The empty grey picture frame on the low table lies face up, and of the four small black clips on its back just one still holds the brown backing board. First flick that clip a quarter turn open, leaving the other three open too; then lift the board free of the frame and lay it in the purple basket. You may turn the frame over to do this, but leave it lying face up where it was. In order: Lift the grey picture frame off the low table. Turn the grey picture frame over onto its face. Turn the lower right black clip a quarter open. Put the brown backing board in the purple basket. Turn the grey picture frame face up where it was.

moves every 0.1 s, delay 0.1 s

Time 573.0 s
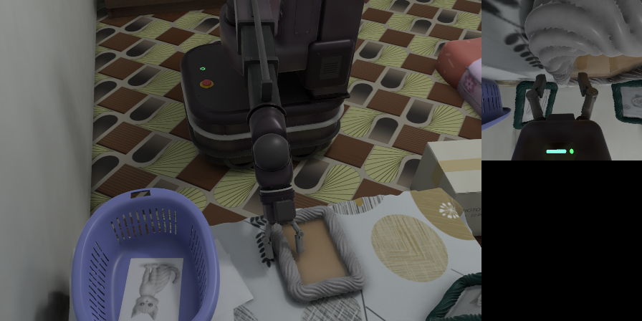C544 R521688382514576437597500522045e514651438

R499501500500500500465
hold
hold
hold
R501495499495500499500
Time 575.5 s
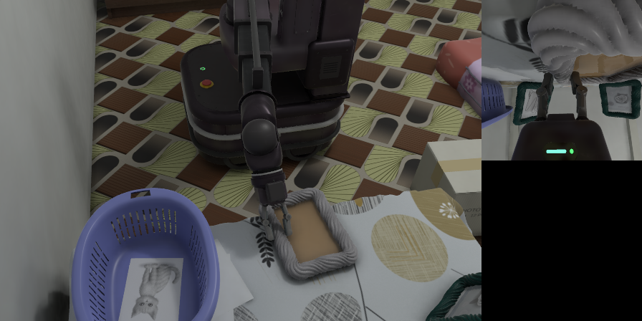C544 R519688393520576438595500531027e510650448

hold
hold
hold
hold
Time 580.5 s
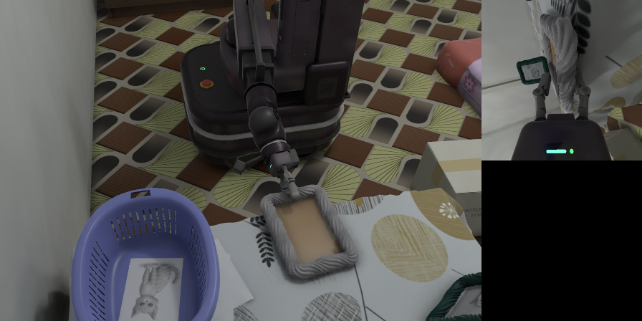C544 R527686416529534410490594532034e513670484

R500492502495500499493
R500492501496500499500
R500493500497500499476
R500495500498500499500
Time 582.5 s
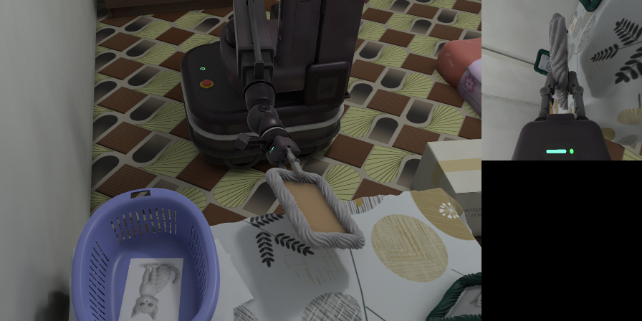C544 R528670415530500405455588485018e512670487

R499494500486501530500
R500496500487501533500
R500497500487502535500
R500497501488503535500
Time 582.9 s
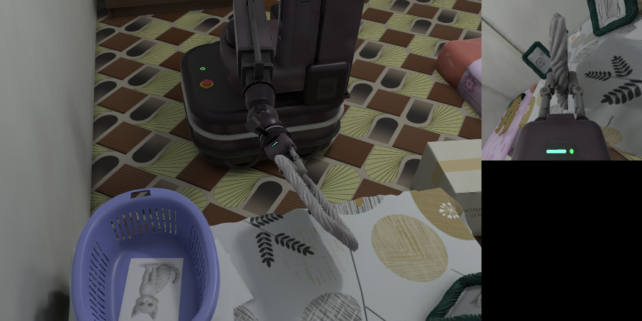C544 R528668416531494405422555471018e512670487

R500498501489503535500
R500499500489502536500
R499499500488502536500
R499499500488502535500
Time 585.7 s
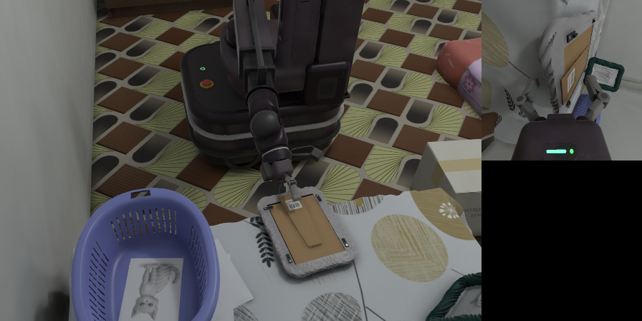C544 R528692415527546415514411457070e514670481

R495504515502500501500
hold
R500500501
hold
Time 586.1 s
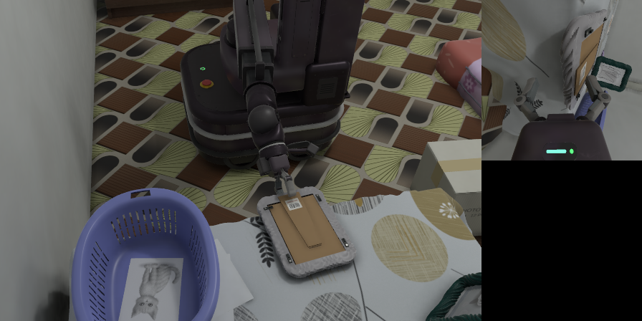C544 R526694420526550417515413453070e513670485

R500500500
R500498500
R500493500e500494500
R500486500e500487500
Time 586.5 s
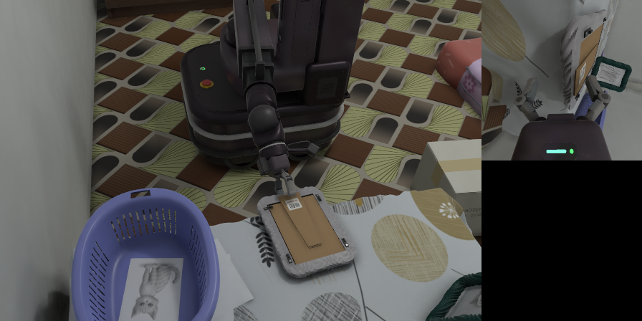C544 R526694420526550417515413453070e513670485

R500480500e500481500
R500474500e499479501
R500471500e499478502
R499473500e499478501
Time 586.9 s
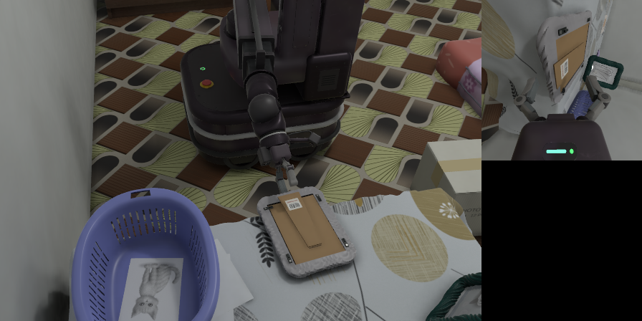C544 R526684420527549417515413454070e513662485

R500474500e500479501
R500474500e500479500
R500475500e500479500
R500476500e500479500
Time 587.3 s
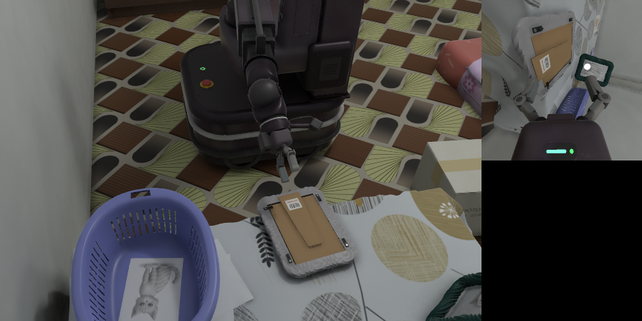C544 R526674420527548416515412455070e513652486

R500475500e500479500
R500475500e500479500
R500479500e500479499
R500486500e500483498
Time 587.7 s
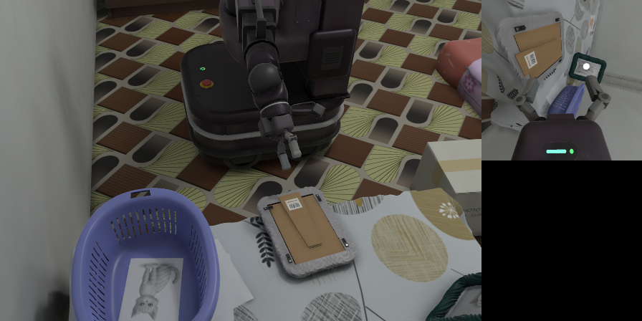C544 R526664420527548417515412454070e513642486

R500494500
hold
hold
hold
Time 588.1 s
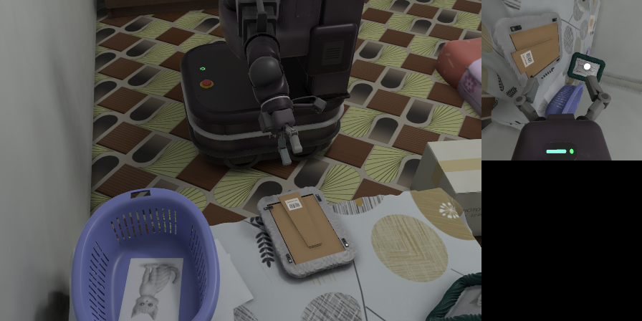C544 R526662420526550417515413453070e513638485

hold
R498506496505499501460
R497515491510498503460
R494523488516498505460
R491529487521499507460
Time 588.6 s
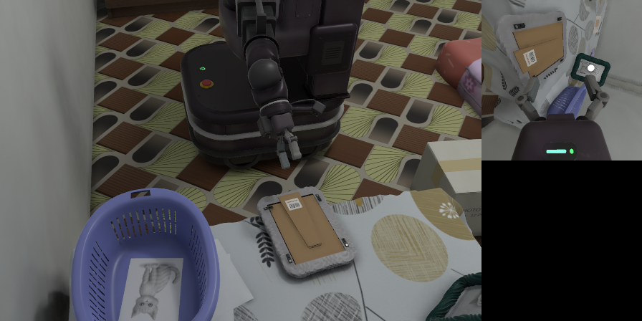C544 R526665418527556422518417447064e512638481

R486530487524500508466
R482528489525501508500
R482521492521502508500
R486514495516502506500
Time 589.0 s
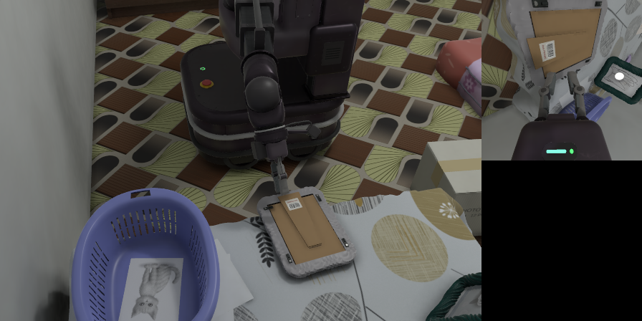C544 R520678413519581445526442423019e510638464

R492508498509501503500
hold
hold
hold
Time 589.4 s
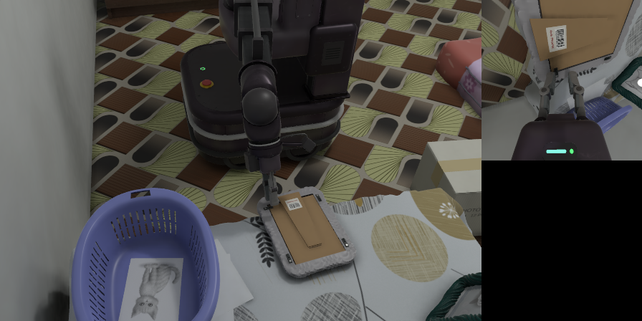C544 R516682412514590458527456415020e509638457

hold
R500498500
R500497500
hold
hold
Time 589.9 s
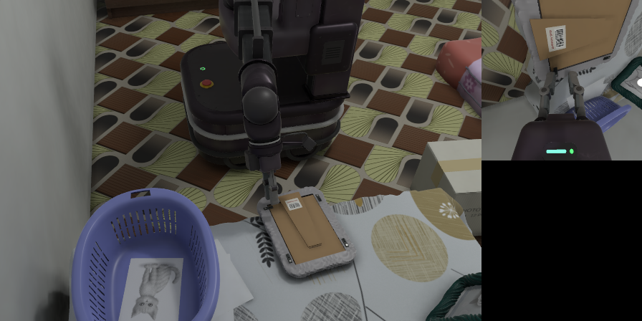C544 R516681412514590458527456415020e510637457

hold
R499503501506500502500
R498507502512500504500
R499509500515501505500
R500509499516501505500
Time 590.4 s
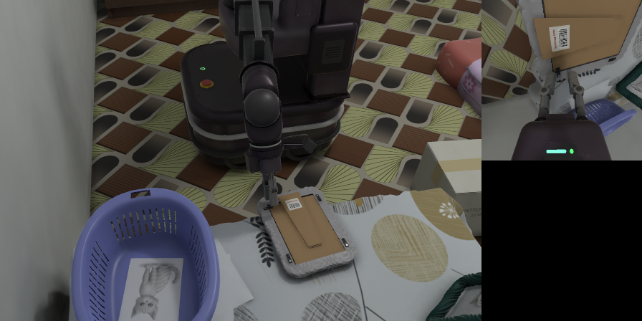C544 R516682412511593466529464411020e510637453

R501507498517500505500
R500505498517500505500
R500502498514500505500
R501500499510500503480
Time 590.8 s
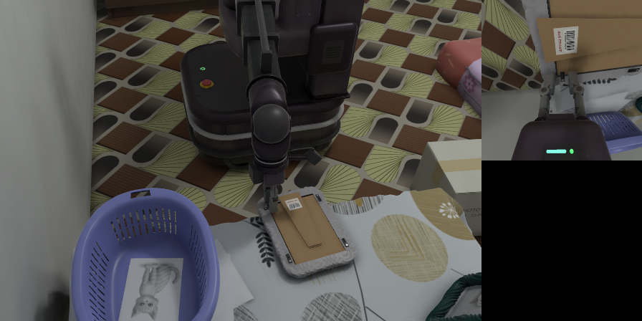C544 R516686411503599490530490405020e514637441

R501500500506500502500
R500500500
hold
hold
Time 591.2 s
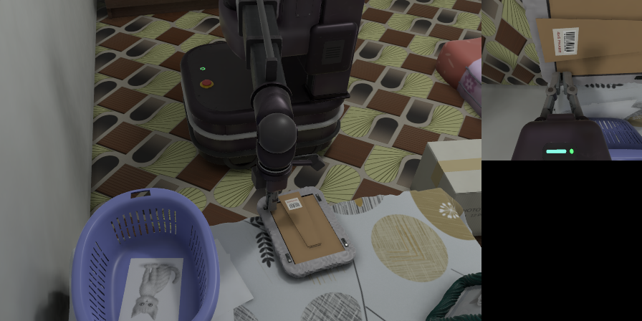C544 R516686411500600500530500405002e516637436

hold
R500499500500502500500
R500499499500512500500
R500500497500523500500
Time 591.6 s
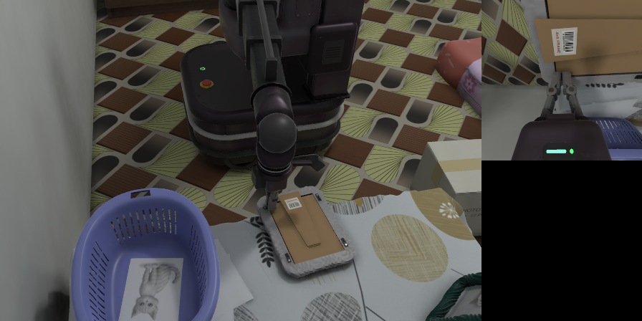C544 R516686411499600500526500404002e516637436

R500500496499534499500
R500500495499543499500
R499500495500546500500
R498500495500546500500
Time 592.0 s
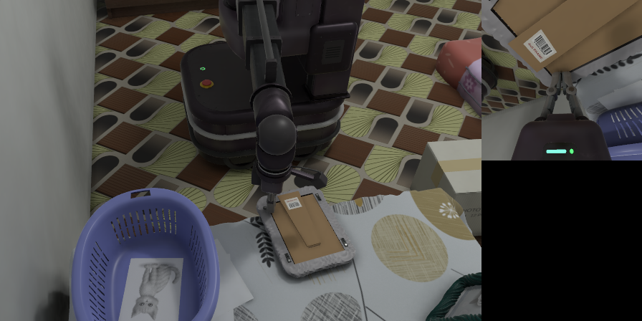C544 R516686409500600500471500404002e515637434

R497500496500546500500
R496500497500547500500
R496500497500544500500
R497499498500535500500
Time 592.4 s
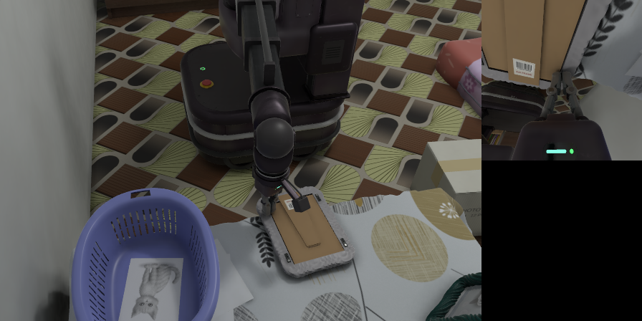C544 R514686408500600500416500446002e514637432

R498500499500525500500
R499500500500514500500
R499500500500506500518
hold
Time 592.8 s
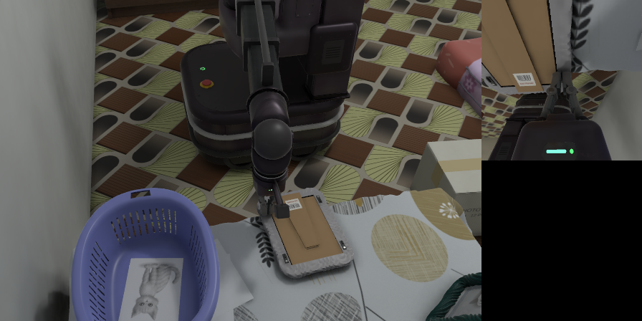C544 R514686407500600500403500476002e514637432

hold
hold
hold
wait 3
R501499496495500499532
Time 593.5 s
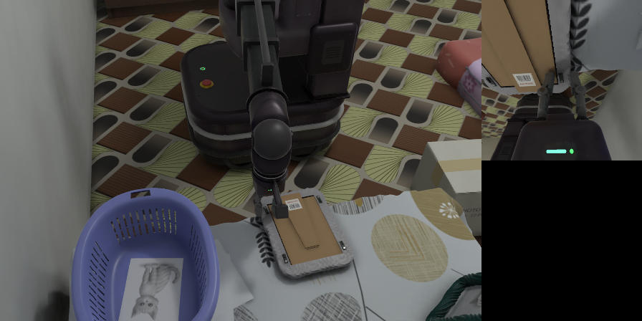C544 R514686407500600500403500476024e514637432

R502499491490500497500
R504498486487500496500
R506496480484500496500
R509493477482500495500
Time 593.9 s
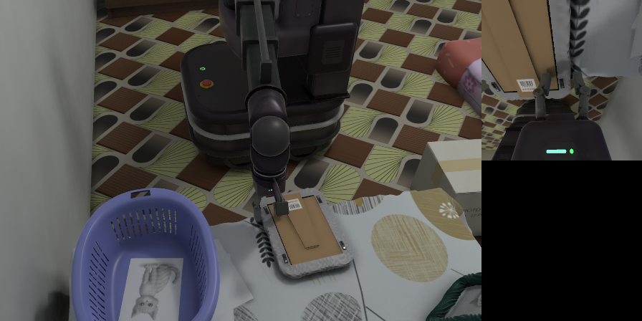C544 R515685403503599488403500476040e513637434

R513491476482500495500
R520491477485500497500
R527493478490499498500
R531498482498499500500
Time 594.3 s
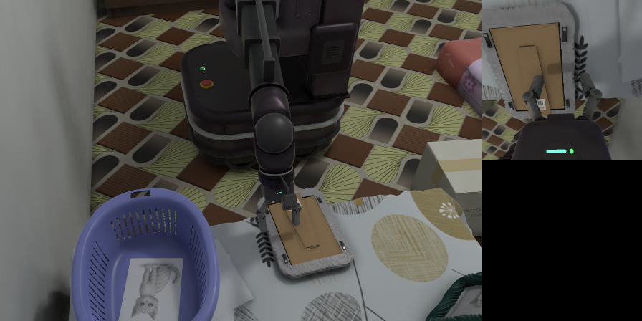C544 R521682393509593464403500476056e516637436

R531503486506499502500
R524507491512499503500
R514508495516500504500
R506508499518500505500
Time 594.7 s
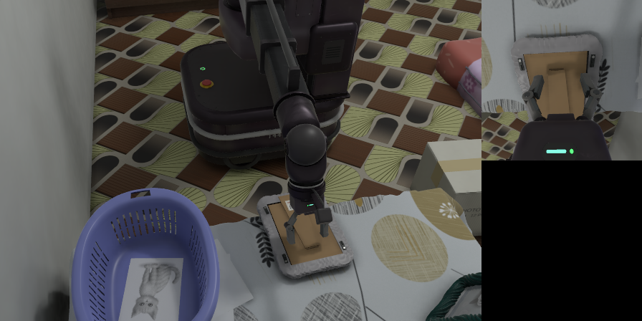C544 R533683387508595470403500475056e527637426

R501505501518500504500
R499502501515500503500
R499501500511500503500
R500500500506500502500
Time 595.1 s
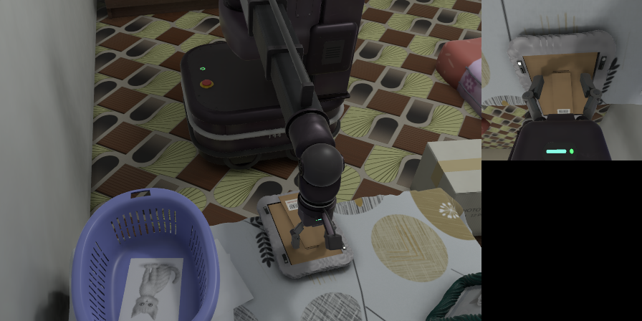C544 R535686387502600495403500475056e532637414

hold
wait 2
R500500500
R500502500
R500504500
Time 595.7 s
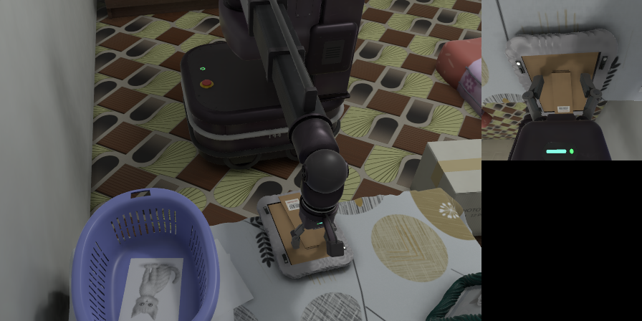C544 R535686387500600500403500475056e532637411

hold
hold
R500499500500500500490
hold
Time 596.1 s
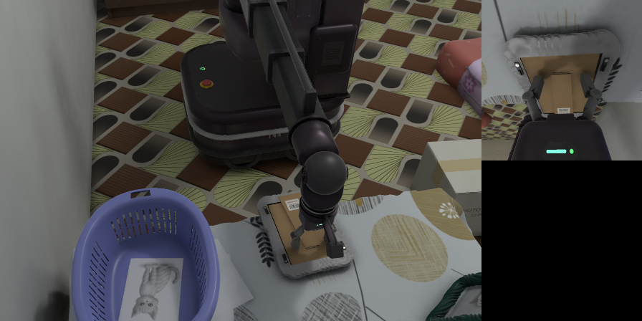C544 R535687387500600500403500475056e532638411

R500499501500501500460
R500500501500501500460
R500500500500501500462
hold
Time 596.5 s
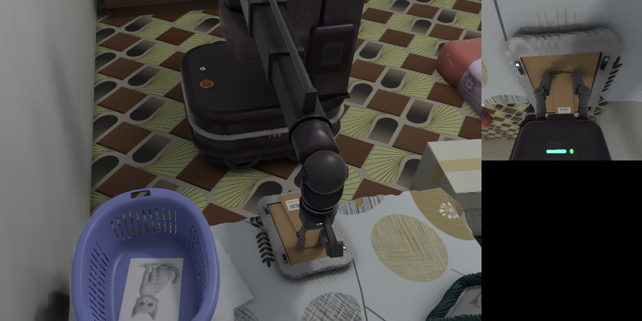C544 R535687387500600500403500476031e532638412

hold
hold
R500498500
R500493500e500493500
R500485500e500486500
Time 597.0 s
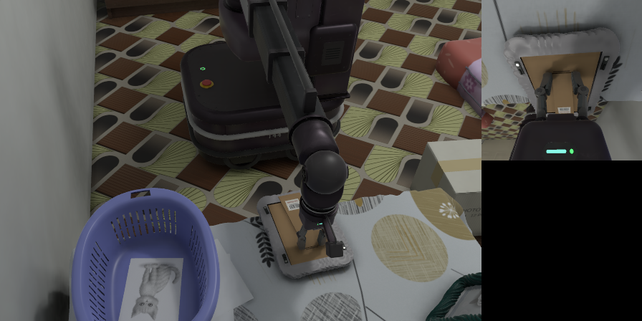C544 R535687387500600500403500476030e533638412

R500479500e500481500
R500473500e500478500
R500471500e500478500
R500471500e500478500
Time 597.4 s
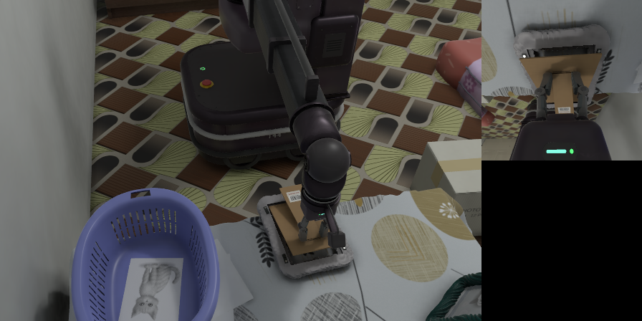C544 R535679387500600500403500476030e533630412

R500471500e500479500
R500472500e500479500
R500472500e500479500
R500472500e500479500
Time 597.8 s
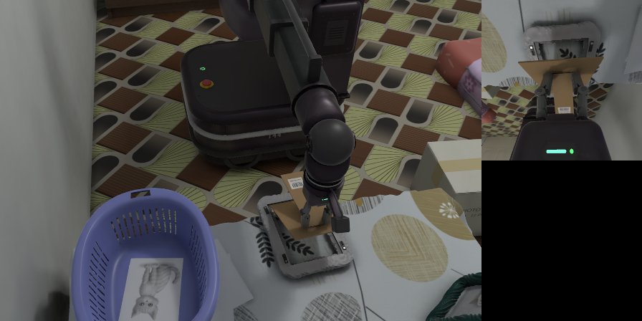C544 R535668387500600500403500476030e533620412

R499474500e499479500
R499479500e499480500
R500488500e500489500
hold
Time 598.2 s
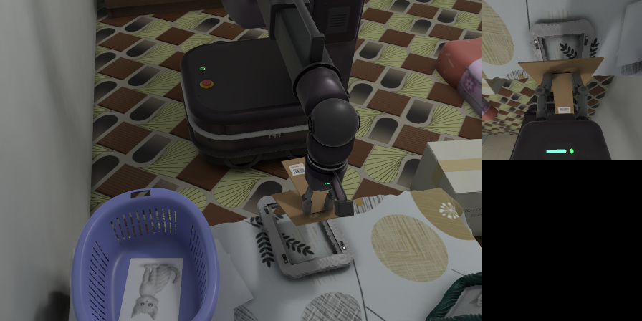C544 R535659387500600500403500476030e532610412

hold
hold
hold
R500499500
